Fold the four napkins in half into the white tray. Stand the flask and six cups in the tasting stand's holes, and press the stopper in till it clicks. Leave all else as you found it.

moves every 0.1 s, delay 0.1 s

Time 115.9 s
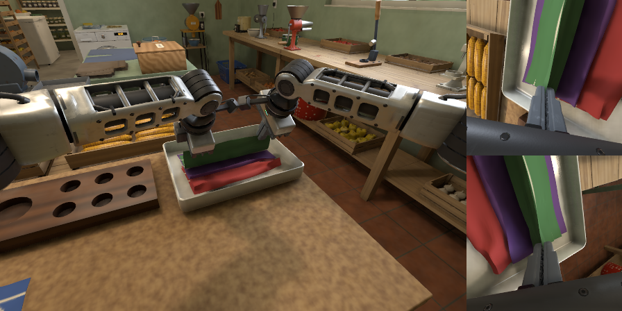C535 R518581387481586547467449579002e581538311 L474581368480586547533552421002e434529292 E488535

R505510489497500499500 L505511489497500498500
R504510490497500499500 L504511489497500498500
R504510490497500499500 L504510489497500499500
R504509490497500499500 L504509490497500499500
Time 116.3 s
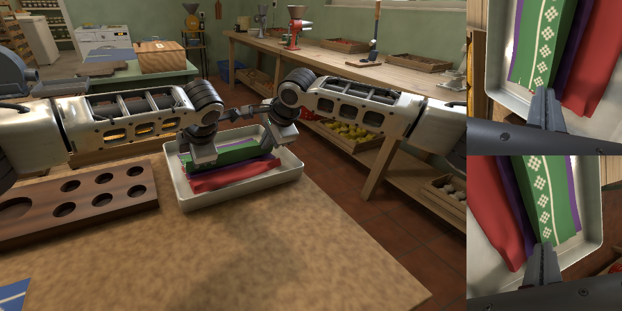C535 R520585382482588544466453581002e584539310 L476586364482588544534547419002e432532292 E488535

R504508491497500499500 L504508492497500499500
R503508493 L503507493
R502507494498500499500 L503506494498500500500
R502505495 L501505495
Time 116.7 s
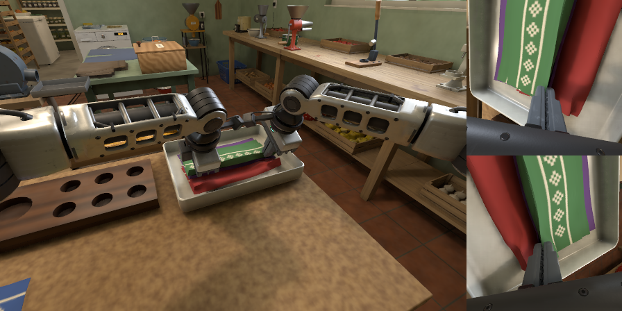C535 R522589378483590540465456583002e586540309 L478589360483590541535544417002e432533292 E488535

R501503496 L501504496499500499500
R501502498499500500500 L501502497
hold
L500500500
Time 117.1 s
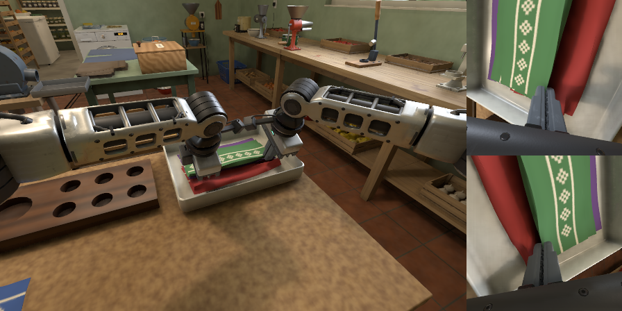C535 R522590377483591539465458584002e586541309 L479590358484590539535543417002e431534292 E488535

hold
R500500500500500500517 L500500500500500500517
hold
hold
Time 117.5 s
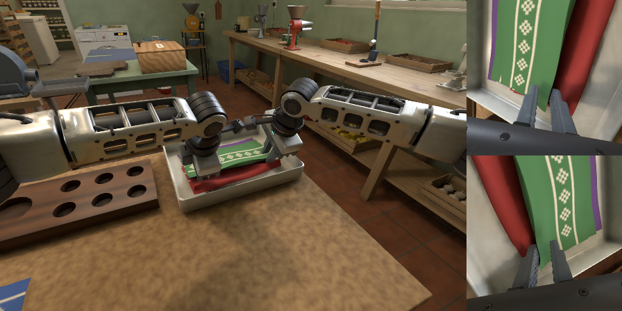C535 R522590377483591539465458584019e586541309 L479590358484590539535543417019e431534292 E488535

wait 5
R501496498 L501497499
R502493495501499500500 L502493496
R503489493 L503488493
R503486492500500499500 L503485492
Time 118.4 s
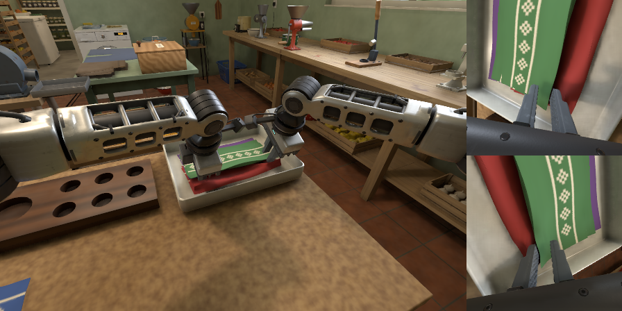C535 R523589376483590539465457583019e588540308 L479589358484590539535543417019e431533292 E488535

R504484491e508489496 L503484491
R504484490 L504484490499499500500
R504483489499500500500 L504484489e499489499
R503484488498500500500 L503485488498500500500e499488499
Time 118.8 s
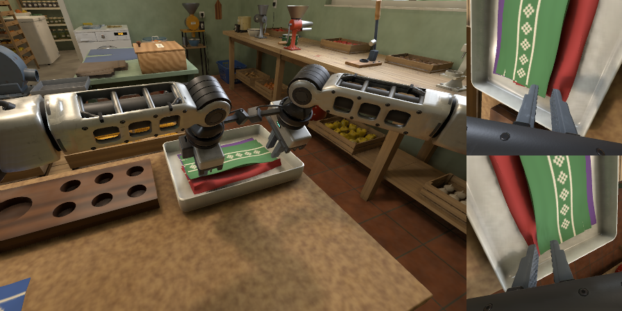C535 R524582372484590540464457583019e591537307 L481582354484591539535542417019e430530292 E488535

R502486487497500499500 L502485487496500499500
R501487485495500498500 L502487486495500498500
R501487485495500498500 L501488486495500498500
R501489486495500498500 L501489486495500498500
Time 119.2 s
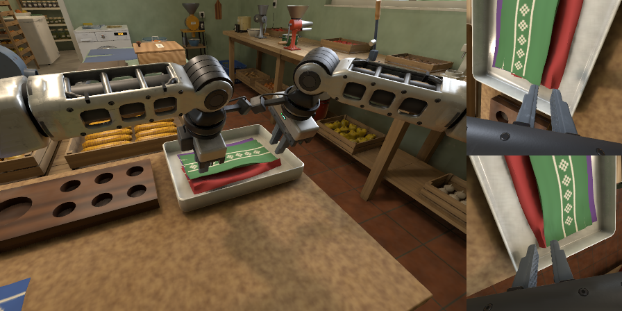C535 R526576366485592535464462585019e592534306 L482576348485593535536538415019e429526291 E488535

R501491489495500498500 L500491489496500498500
R500494492496500498500 L500494492497500498500
R500497496 L500497496
L501499499499500500500
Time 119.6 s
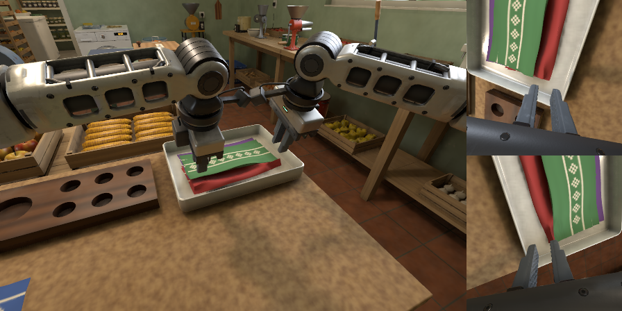C535 R526572361488595529463469587019e592531306 L482572343488595529537532413019e427524290 E488535

hold
hold
B500500501
B500500509
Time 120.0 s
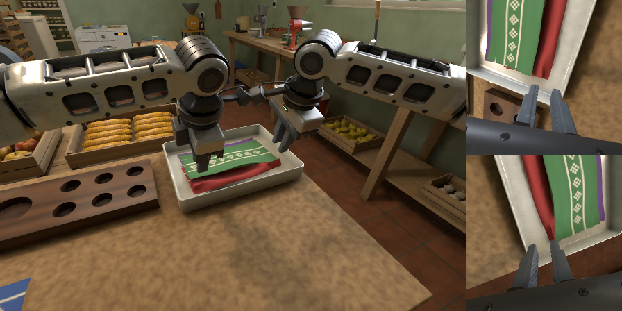C535 R526571361488595529463469587019e592531306 L482572343488595528537531412019e427524290 E488535

B500500523
R499500500 L499500500 B500500539
R498500500 L498500500 B500500553
B500500563
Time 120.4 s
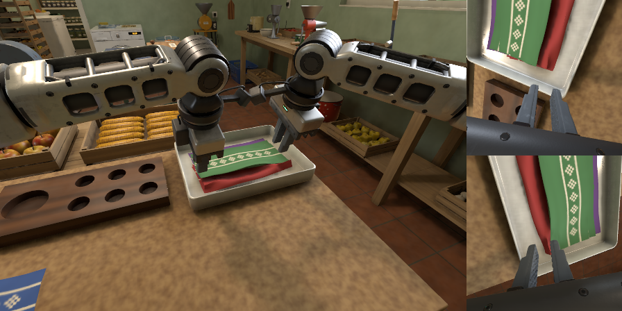C535 R526571361488595529463469587019e592531306 L482572343488595528537531412019e427524290 E488535

R499500500 L499500500 B500500568
B500500567
B500500563
B500500555
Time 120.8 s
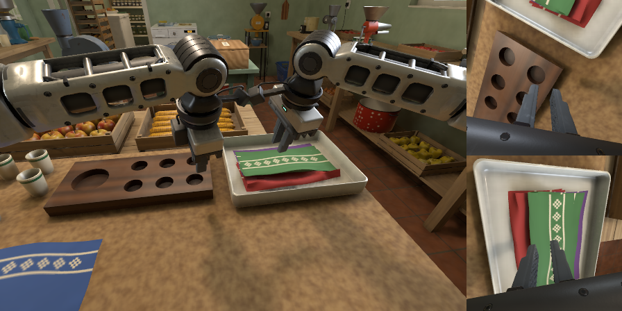C535 R525571361488595529463469587019e592531306 L482571343488595528537531412019e427524290 E488535

B500500543
B500500527
R501500500 L501500500 B500500511
R502500500 L502500500
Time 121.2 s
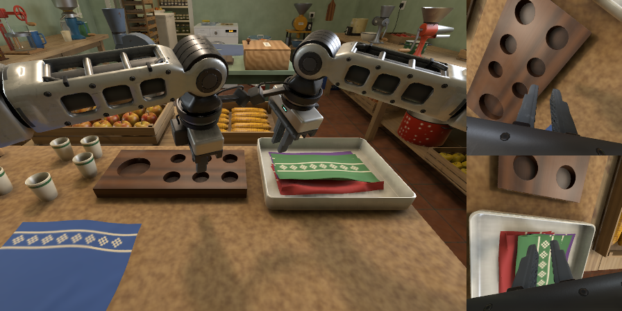C535 R526571361489595529463469588019e592531306 L482572343488595528537531412019e427524290 E488535

hold
hold
hold
R494501495499501500529 L494501497499501500529
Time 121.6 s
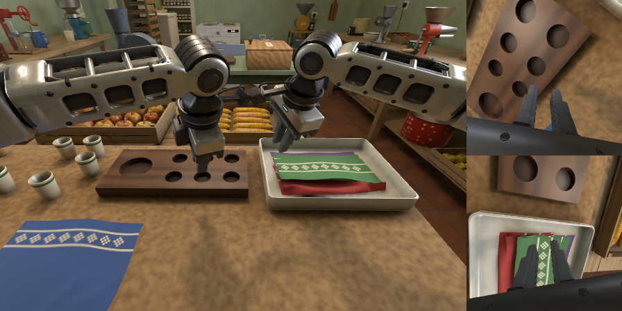C535 R526571361488595529463469587019e592531306 L482572343488595528537531412019e427524290 E488535

R487502490499502500500 L487502493499502500500
R481503485498502499500 L480503489498502499500
R478504482497503499500 L476504487497503499500
R472504478497504500500 L471505485497504500500
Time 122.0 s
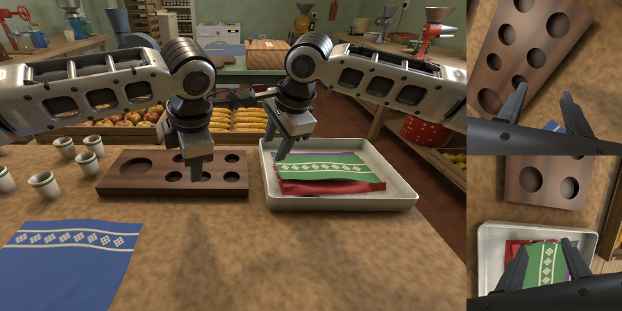C535 R521572357489596527465471589048e589531307 L477572340489596527535529411048e421525289 E488535

R468505475497505499500 L467505482496505500500
R465505473496505499500 L463505480496505499500
R463506471495505499500e471497511 L461506479496505499500e462503477
R462506470496505500500 L461506479495505499500
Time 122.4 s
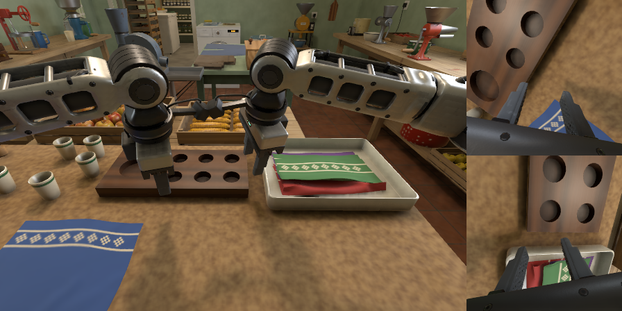C535 R508574346492597523471476592048e580531312 L463574332492597523529524407048e406527282 E488535

R462506469496505500500 L461505479495505499500
R462506469495505499500 L461506478496505499500
R462505470495506499500 L460506478496505499500
R462505471496506499500 L460506479495505500500
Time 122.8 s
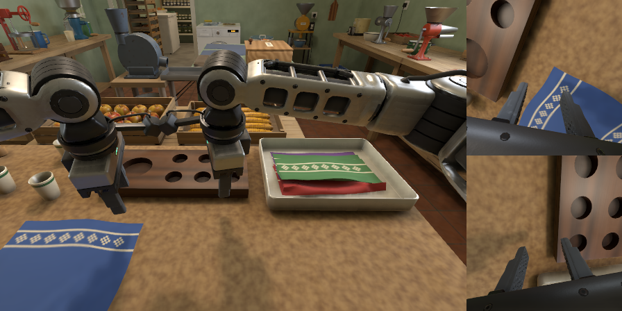C535 R491577333495598517478482596048e565531316 L446577323495598517522518404048e391530270 E488535

R462506470496505500500 L461506479495506500500
R463507470496505500500e461500499 L461506479496506499500e478502466
R462506470496505499500 L460505479496505499500e481501466
R462505470496505499500 L460505478496505500500e483501465
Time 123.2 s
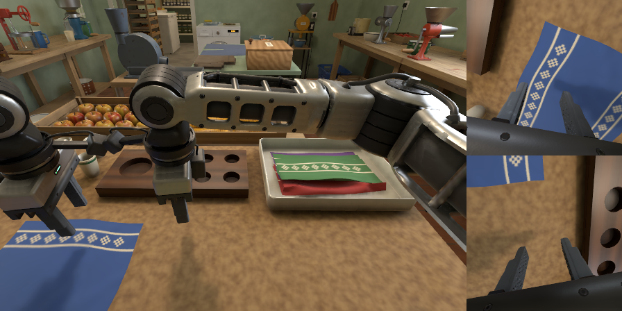C535 R474580320497599511486489598048e548532316 L428580313497599511514512402048e380532255 E488535

R463506470495505500500 L461506478495505500500
R465505472496505500500 L463505480496505499500
R466505474496505500500 L465505482496505499500
R470504477497504500500 L469504484497504500500
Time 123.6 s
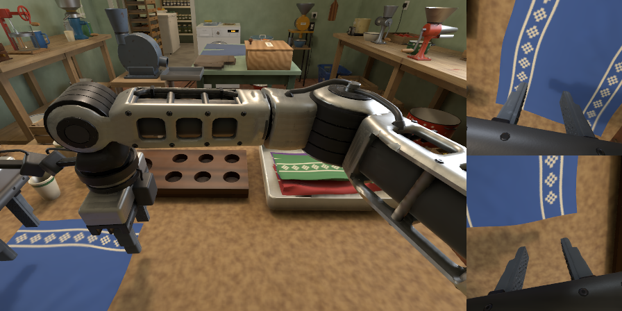C535 R458582307499600505494495600048e530533313 L411582304499600505506505400048e374533240 E488535

R475504480497503500500 L474504486497503500500
R481503484498503500500 L479503489497503500500
R485502488498502500500 L484502492498502500500
R492501494499501500500 L492501496
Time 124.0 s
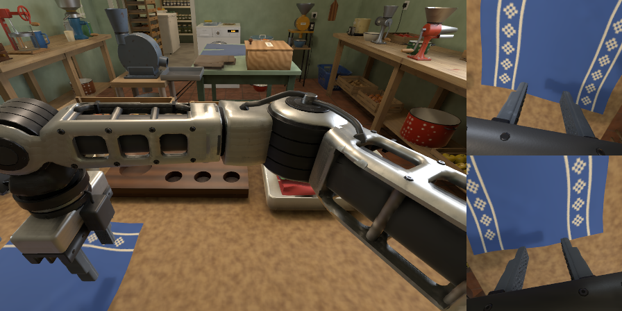C535 R447584298500600501499499600048e518535308 L399584298500600501501501400048e371534231 E488535

hold
L500500500
hold
R500501500 L500501500
R500504500 L500504500
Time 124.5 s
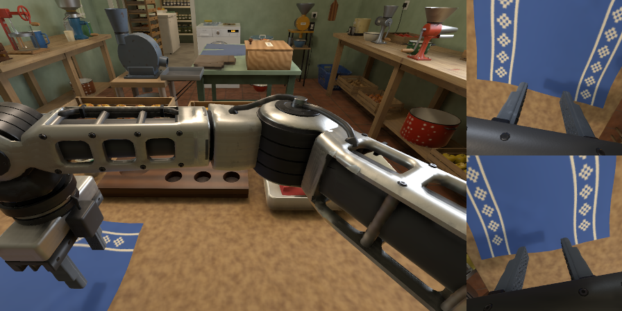C535 R445584296500600500500500600048e516535306 L397584297500600500500500400048e371534229 E488535

R500509500 L501508500
R500513501 L501513500
R501515501 L500516501
R501516501e503506501 L500516501
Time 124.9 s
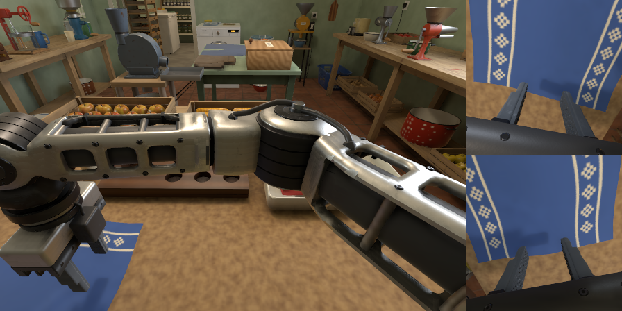C535 R445587296500600500500500600048e516537307 L397587297500600500500500400048e371535229 E488535

R501516500e503503501 L501515500
R500513500e501505500 L501514500500501500500
R500510500 L500511501
R500506500
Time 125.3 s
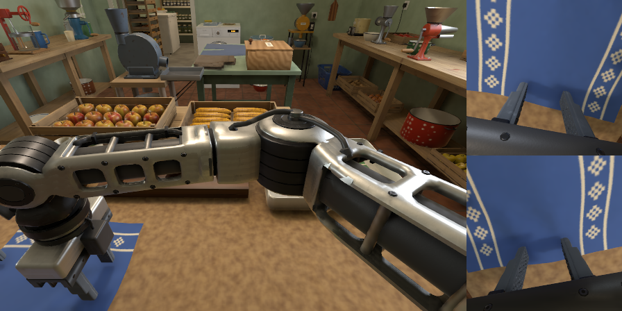C535 R445594296500600500500500600048e517539307 L398594297500600500499500400048e371536230 E488535

R500502500501500501500 L500501500
hold
R500499500500500500500
R500500500
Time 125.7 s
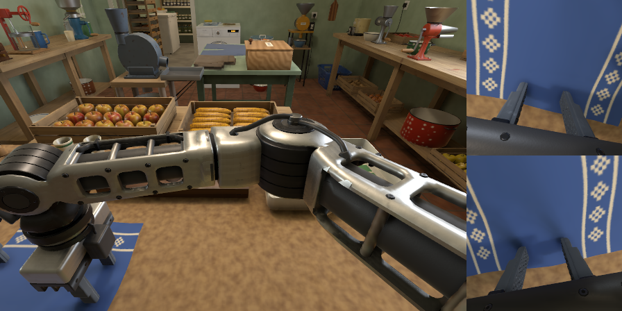C535 R445596296499600500500500600048e517540307 L398595297500600500499500400048e371537230 E488535

R500501500 L500502500
R500503500 L500503500
R500504500 L500503500
R500504500 L500503500
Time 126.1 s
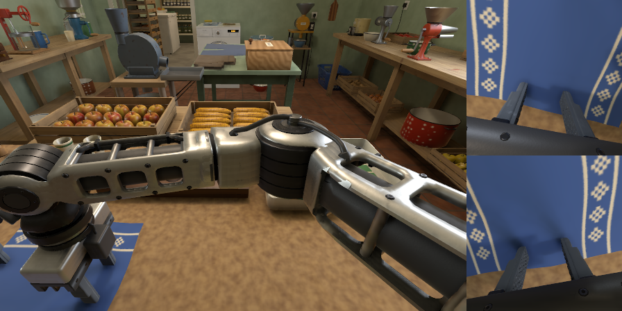C535 R445596296500600500500500600048e517541307 L398596297500600500499500400048e371537230 E488535

R500504500 L500504500
hold
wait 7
R500503500500500500497 L500504500500500499497
hold
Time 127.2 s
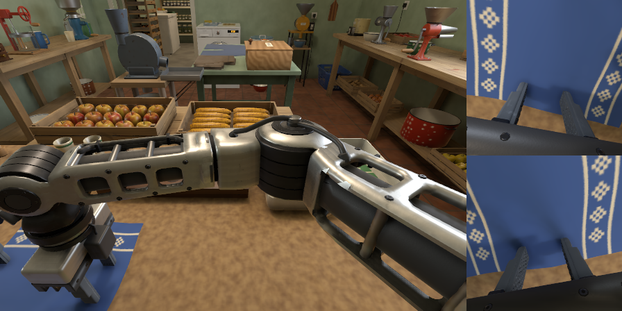C535 R445596296500600500500500600048e516541307 L397596297500600500499500400048e371537230 E488535

R500504501500500500497 L500504500500500500497
hold
R500504501500500500497 L500504500500500500497
L500503500
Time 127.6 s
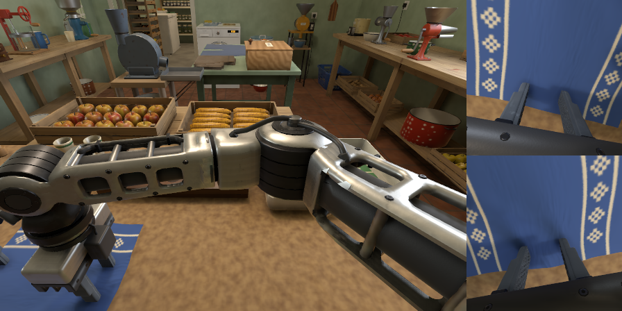C535 R445596296499600500500500600043e517541307 L397596297500600500499500400043e371537230 E488535

R500504501500500500497 L500503500500500499497
hold
R500504500500501500497 L500504500500500500497
hold
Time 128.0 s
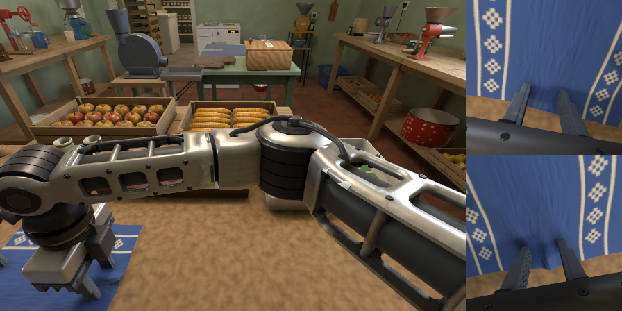C535 R445596296499600500500500600038e517541307 L398596297500600500499500400039e371537230 E488535

R500503501500500499497 L500503500500500500497
R500504501
R500504501500500500497 L500503501500500500497
L500504501
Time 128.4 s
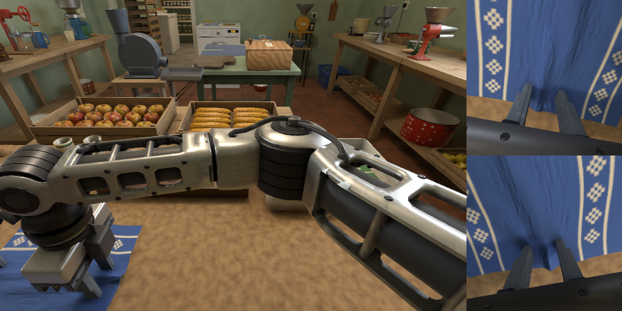C535 R445596296500600500500500600034e516541307 L398596297500600500499500400034e371537230 E488535

R500504500500500500497 L500504501500500499497
hold
R500504500500500500497 L500503500500499500497
hold
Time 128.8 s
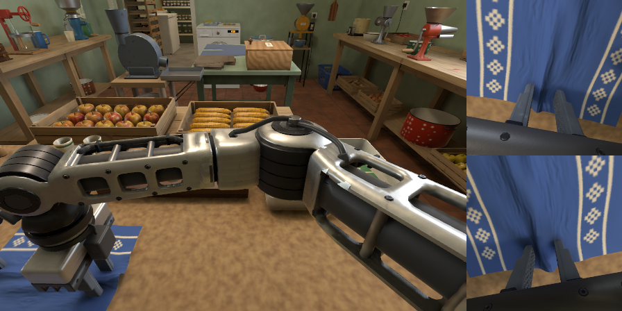C535 R445596296500600500500500600029e516541307 L398596297500600500499500400029e371537230 E488535

R500504501500500500497 L500504500500500500497
hold
R500504501500500500497 L500504500500500499497
hold
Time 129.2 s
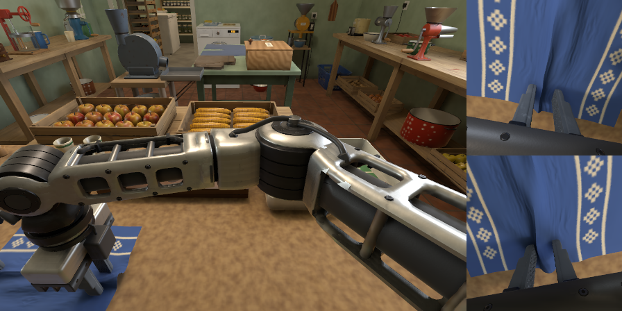C535 R445596296499600500500500600024e516541307 L398596297500600500500500400024e371537230 E488535

R500504501500500500497 L500504500500500500497
hold
R501504501500500500497 L500504501499500500497
hold
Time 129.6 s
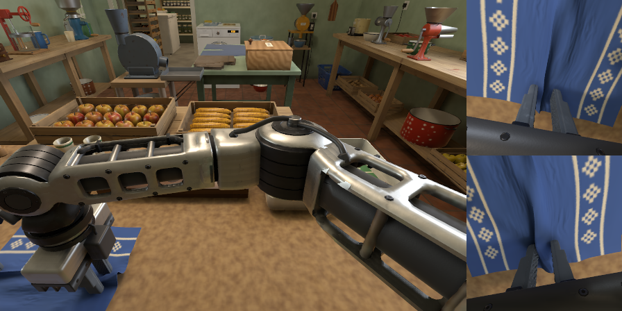C535 R445596296499600500500500600020e516541307 L398596297500600500500500400020e371537230 E488535

R500504500500500499497 L500504500500500500497
hold
R500504501500500500497 L499504500500500499497
hold
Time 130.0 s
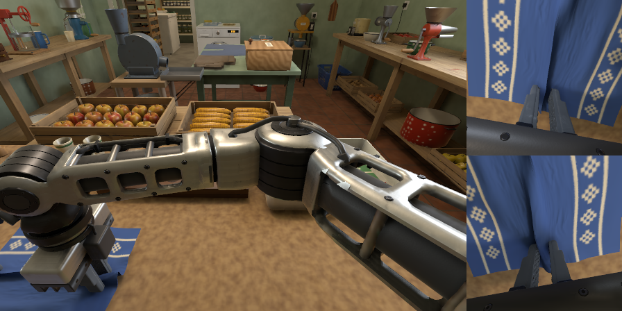C535 R445596296500600500500500600015e516541307 L398596297499600500500500400015e371537230 E488535

R501504501500500500497 L500504500500500500497
hold
R501505501500500499497 L500504500499500500497
hold
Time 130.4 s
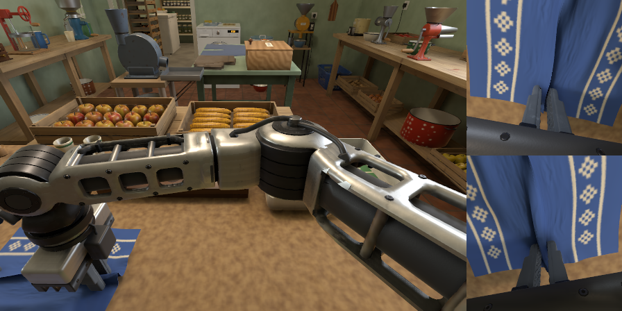C535 R445596296499600500500500600011e517541307 L398596297500600501500501400010e371537230 E488535

R500504501 L499503499500501500497
hold
L500504499499500500500
hold
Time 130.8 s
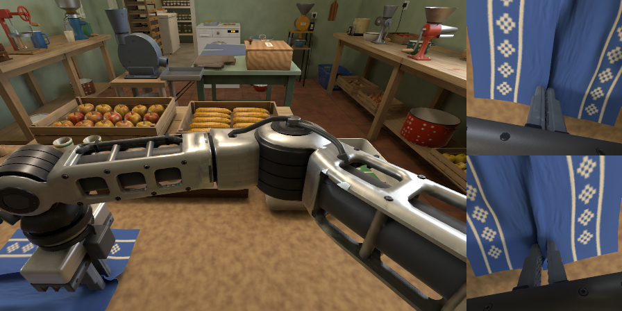C535 R445596296500600500500500600010e516541307 L398596297500600501499501400002e371537230 E488535

hold
L499504499499500499508
hold
hold
